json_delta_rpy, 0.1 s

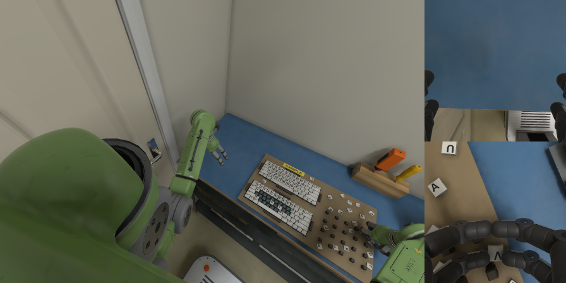R 584 -400 27, 33 -13 -93, -37 -93 0, 0, tips 18 -9 128, 18 4 127, -18 14 131, -18 -14 131. L 489 331 134, 21 0 -98, 0 -100 0, 126, tips 18 74 147, 18 -74 147, -18 -74 147, -18 74 147. Base. Camera 97 45 780, 53 38 -75, 58 -81 0

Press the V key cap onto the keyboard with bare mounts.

{"right": {"grip": 0.04}}
